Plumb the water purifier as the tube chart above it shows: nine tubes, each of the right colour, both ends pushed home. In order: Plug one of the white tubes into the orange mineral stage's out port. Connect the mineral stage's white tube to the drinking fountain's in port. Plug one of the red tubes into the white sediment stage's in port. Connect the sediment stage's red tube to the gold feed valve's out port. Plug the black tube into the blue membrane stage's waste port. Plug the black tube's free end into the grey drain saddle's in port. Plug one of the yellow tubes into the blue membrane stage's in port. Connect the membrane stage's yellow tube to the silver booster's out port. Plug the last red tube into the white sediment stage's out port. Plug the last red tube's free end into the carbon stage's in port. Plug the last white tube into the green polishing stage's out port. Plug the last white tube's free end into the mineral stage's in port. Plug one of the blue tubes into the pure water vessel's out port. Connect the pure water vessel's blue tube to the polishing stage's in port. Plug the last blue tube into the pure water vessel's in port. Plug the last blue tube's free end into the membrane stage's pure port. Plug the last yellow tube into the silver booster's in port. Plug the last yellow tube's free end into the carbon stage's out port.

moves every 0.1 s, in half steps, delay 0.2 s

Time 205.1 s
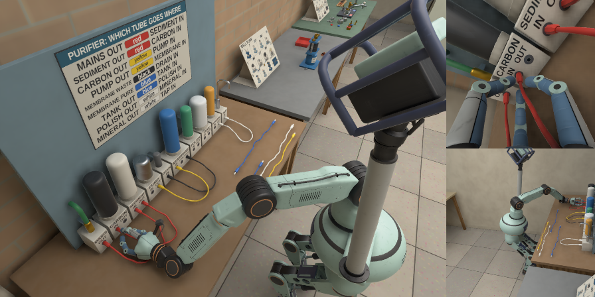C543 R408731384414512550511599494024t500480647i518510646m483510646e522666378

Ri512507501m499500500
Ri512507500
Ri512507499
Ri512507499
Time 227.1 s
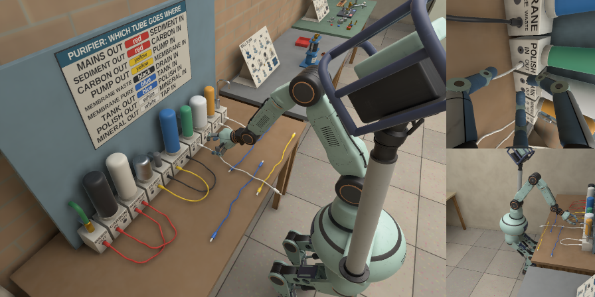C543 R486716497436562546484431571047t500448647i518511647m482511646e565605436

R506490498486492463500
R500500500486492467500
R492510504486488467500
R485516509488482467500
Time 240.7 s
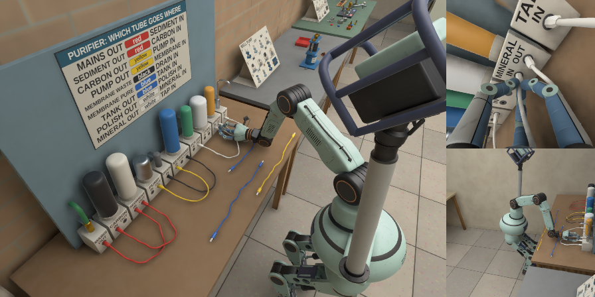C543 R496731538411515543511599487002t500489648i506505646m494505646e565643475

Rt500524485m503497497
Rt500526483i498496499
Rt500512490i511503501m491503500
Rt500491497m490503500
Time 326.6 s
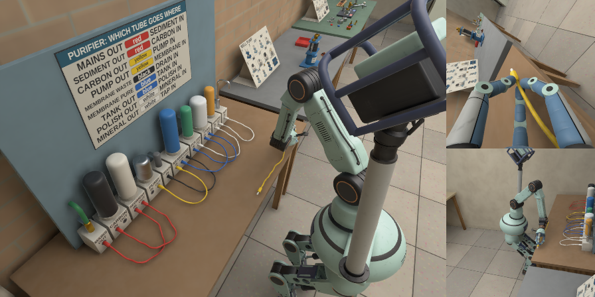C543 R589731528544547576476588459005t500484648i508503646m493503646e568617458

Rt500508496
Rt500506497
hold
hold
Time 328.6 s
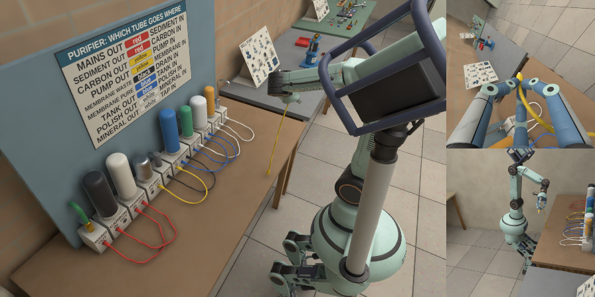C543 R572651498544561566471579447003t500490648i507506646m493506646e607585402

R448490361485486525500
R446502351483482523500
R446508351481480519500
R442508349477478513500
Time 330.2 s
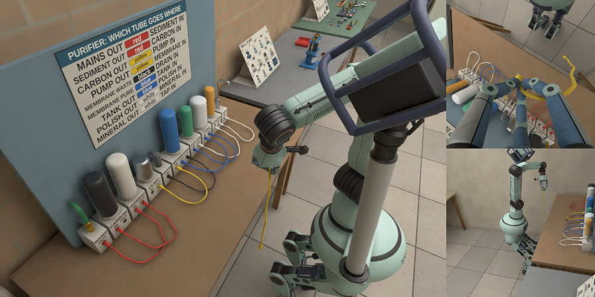C543 R532658400507594532436529429003t500490648i508506646m493506646e607586414

R493562510476568529500
R492562508474570527500
R490558507475572525500
R483556509475574523500
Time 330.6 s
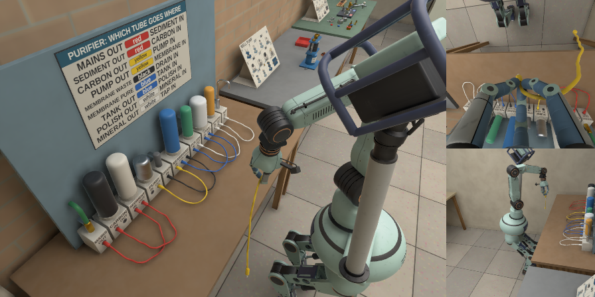C543 R530672401497599514405502468003t500490648i508506647m493506646e613585414

R473544511475574525500
R465534512474576527500
R457528512472578526500
R451524511471580524500
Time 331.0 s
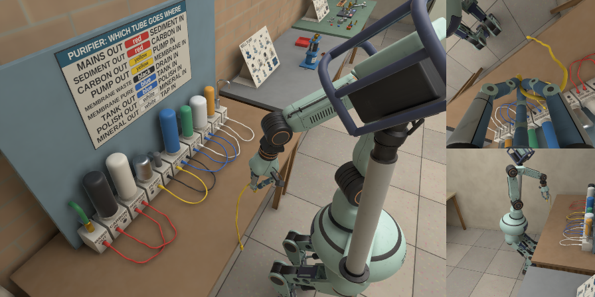C543 R525683403485599501403485518003t500490648i508506647m493506646e614585412

R449524511469580522500
R449522511467578522500
R449522511465576522500
R449524511465572522500
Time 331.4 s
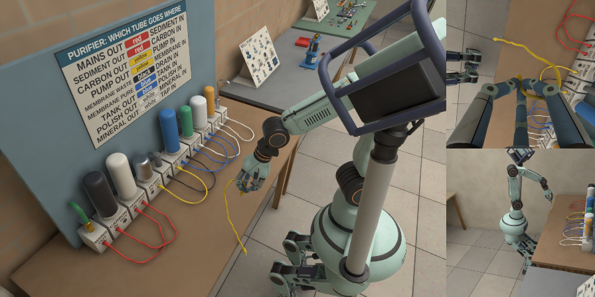C543 R513689405465593494440482578003t500490648i508506647m493506646e610585410

R449524509467564522500
R449524509471558520500
R447524509475550521500
R448524507477544521500
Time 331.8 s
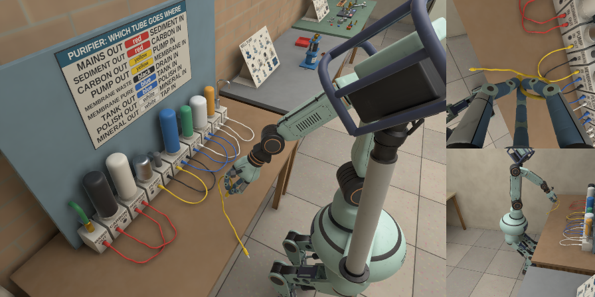C543 R502694408448585494490500599003t500490648i508506647m493506646e601586410

R450524507479540523500
R448526507481540523500
R448524505479542523500
R448524507475546525500
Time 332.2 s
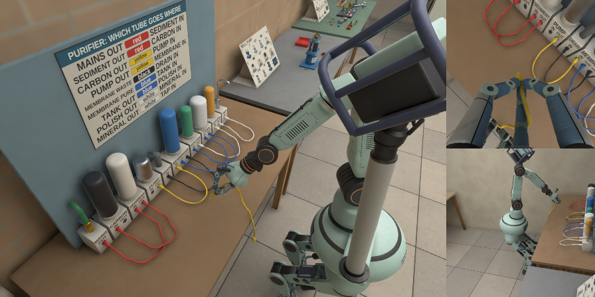C543 R490699410434575501522519596003t500490648i508506647m493506646e589588411

R448526505468548526500
R446526505464552528500
R446526505462552530500
R446526505460552534500
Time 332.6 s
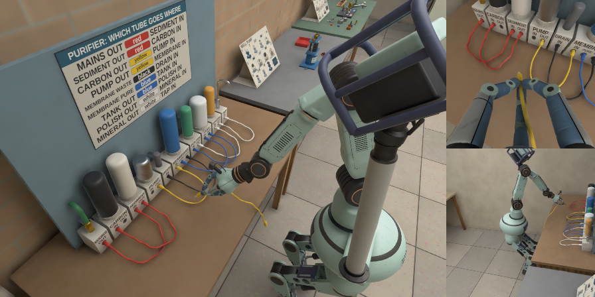C543 R479704412424564511548544576003t500490648i508506647m493506646e574593410

R448524507460550536500
R448526505462548538500
R448526505466544540500
R450526505468540540500
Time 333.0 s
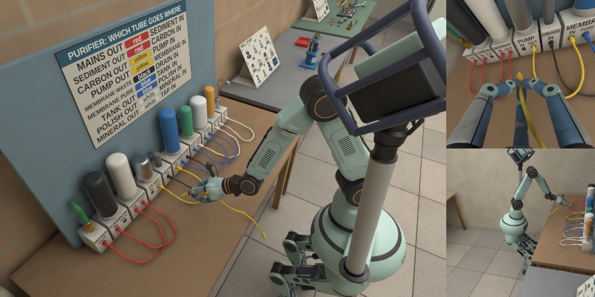C543 R467709415417549526555574537003t500490648i508506647m493506646e557603407

R470516504481524525500
hold
R500498498500500502500
hold
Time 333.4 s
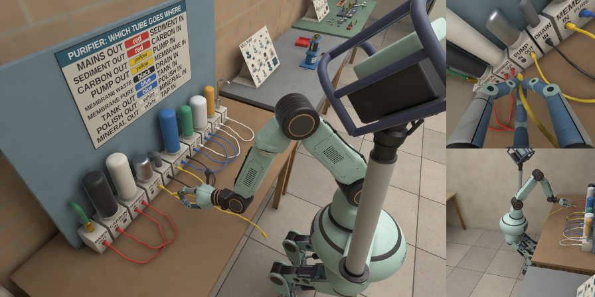C543 R458713416415536538543590510003t500490648i508506647m494506646e547611404

R498502500500500502500
R482512505491512516500
R460522508482524533500
R445534511480526535500
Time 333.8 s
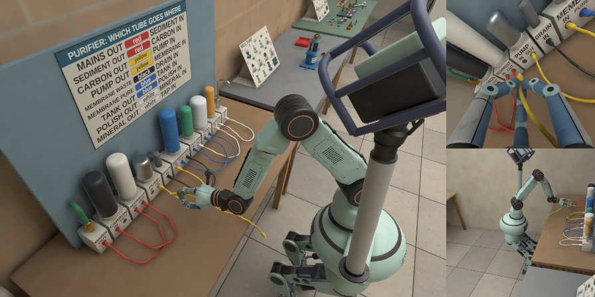C543 R458713416414534538540591508003t500490648i508506647m494506646e545613403

R447542517484518527500
R453546521491512518500
R457546522498504508500t500506497
R467538518
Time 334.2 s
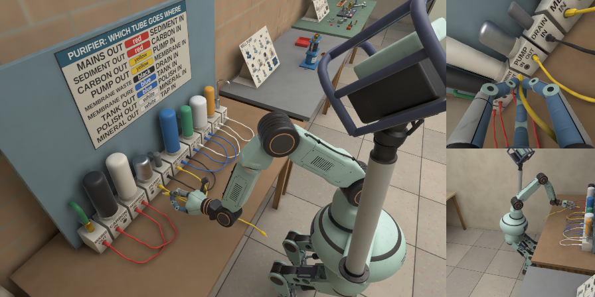C543 R447720419415521549519598491003t500490648i508506647m494506646e532629400

R479524513
R492510508
R498504502
hold
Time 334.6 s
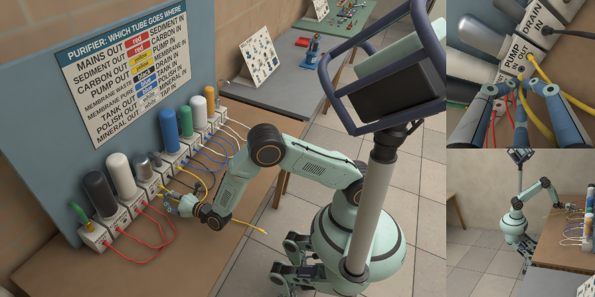C543 R441727423415519550517598491003t500490648i508506647m494506646e528636402

hold
hold
R494502506504502506500
R489506509505506510500
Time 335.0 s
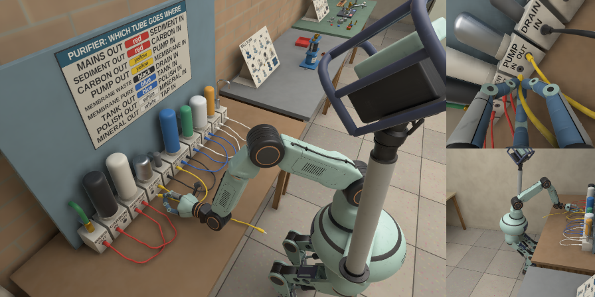C543 R441728423415519549517598491003t500490648i508506647m494506646e528636402

R487510511507506512500
R487508509507504512500
hold
hold
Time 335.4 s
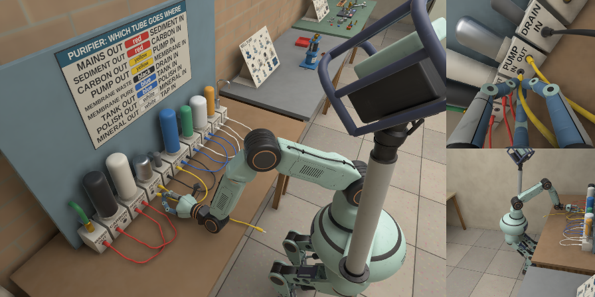C543 R439729425416511553510599494003t500490648i508506647m494506646e525643401

hold
R496502502
R490504503
R488502505
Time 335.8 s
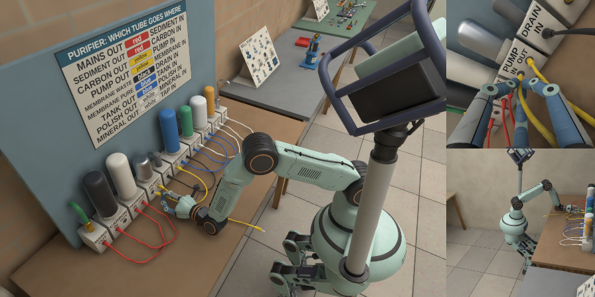C543 R438729425416509553508600495003t500490648i508506647m494506646e525643401

R488502505
R488506503498500498500
R488510503498500496500
R484508505498500496500
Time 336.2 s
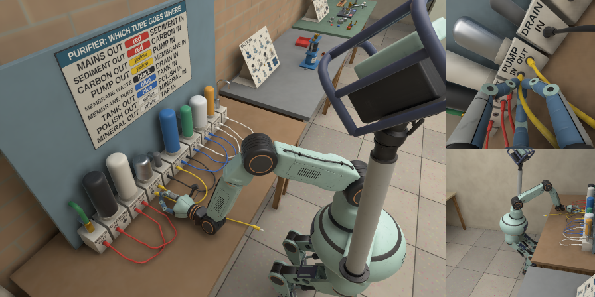C543 R436730426416509553508600495003t500490648i508506647m494506646e524645402

R479504511
R475502515t500508495
R475500515t500513492
R477500517t500517490i495494497m503495498
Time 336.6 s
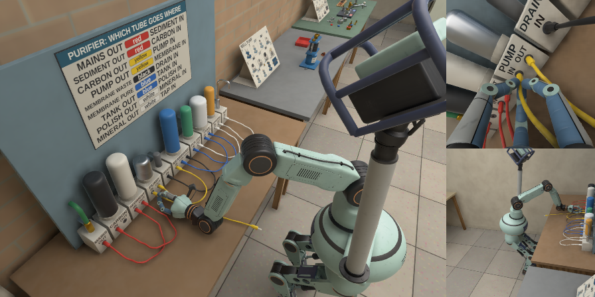C543 R433731427416512554510599494003t500490647i507506646m494506646e524646402

R477502517t500521487i492490495m505492496
R479502513t500523486i490487494m507488494
Ri492485494m509484492
R485502509t500522487i493484494m507481492
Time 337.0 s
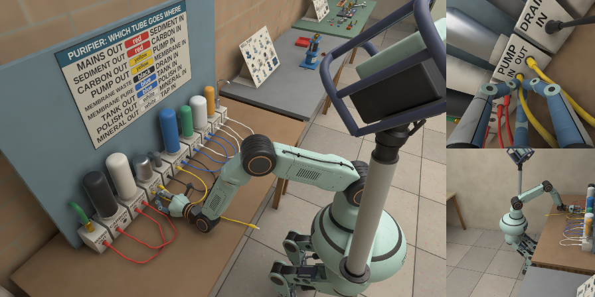C543 R431731428416512554510599494003t500491646i507507645m494507646e524646403

R494502506t500522488i494482495
R500502502
R504500498t500506497i495494497m503494497
R502500500t500511494i494494496m504494497
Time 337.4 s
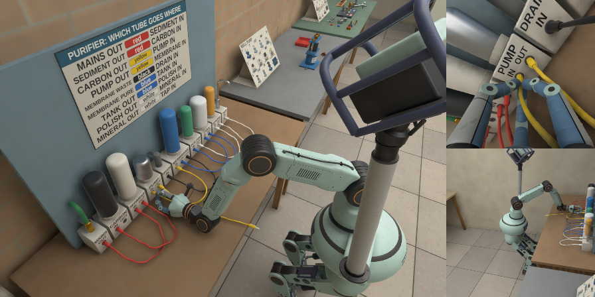C543 R432731428416512554510599494002t500491647i507506646m494506646e524646402

R500500502t500510495i496495497m503496498
Rt500507497i496496498
Rt500506497m503496498
Rt500493499i509503500m491503500
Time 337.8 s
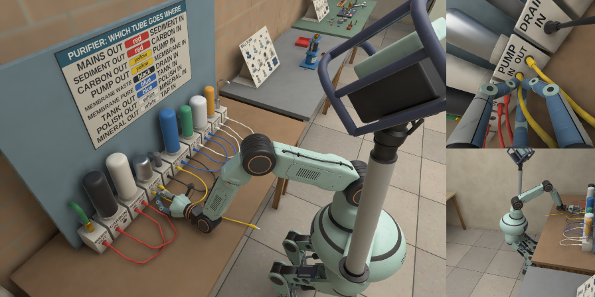C543 R433731427416512553510599494003t500490647i507506646m493506646e524646402

Rt500490498
Rt500487500i510504501m490504501
Rt500483502m494503501
Rt500480502
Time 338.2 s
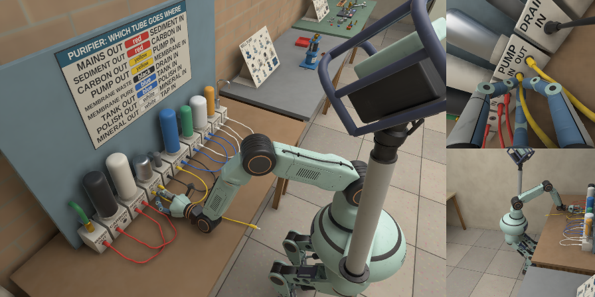C543 R432731428416512553510599494016t500483646i513507646m487508646e524646402

Rt500481501m498501500
Rt500481499
Rt500486498
Rt500491499
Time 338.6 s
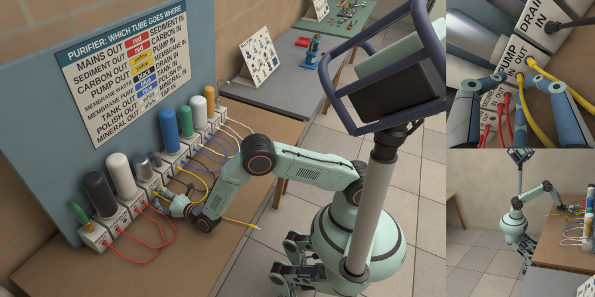C543 R432731428416512553510599494037t500459648i516508646m482510647e524646402

hold
hold
hold
R506490496
R512476493500500498500
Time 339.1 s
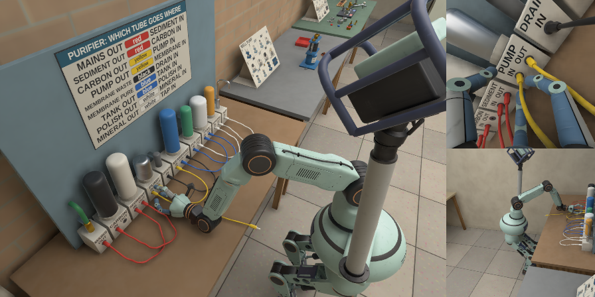C543 R432731428416512553510599494045t500448647i516508646m482511647e524646402

R519460491502498492500
R523454489507492482500i502502500
R521460489514482469500
R516474493520474457500
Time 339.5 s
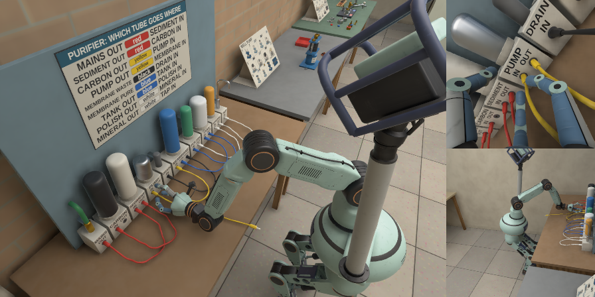C543 R435726426416514553513599495046t500448647i517509647m482511647e526640402

R514480495527466451500
R514482497529462450500
R514484497531458452500
R512484497533456456500
